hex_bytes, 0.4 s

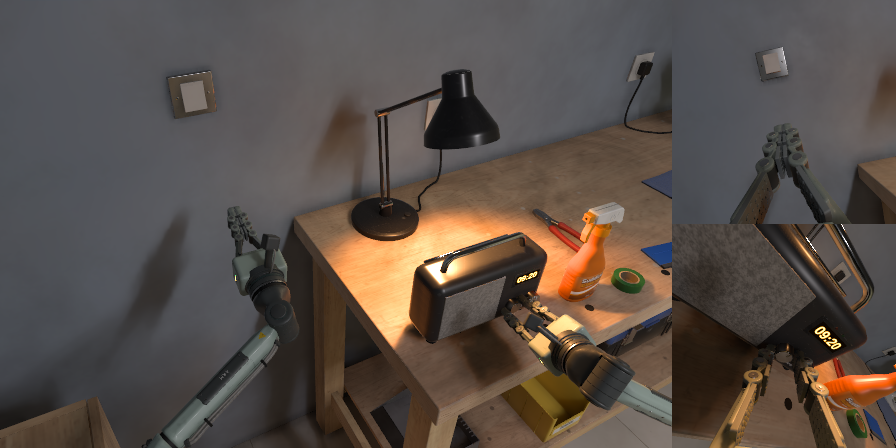R 351 706 674, -17 37 91, 77 -53 36, 27. L -181 568 775, -42 -19 89, 91 0 43, 0. Camera 767, 1 60 80, 100 -1 0

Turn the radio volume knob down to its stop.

8017F17FF6FA80E5F2CDD800800800800800800FFF
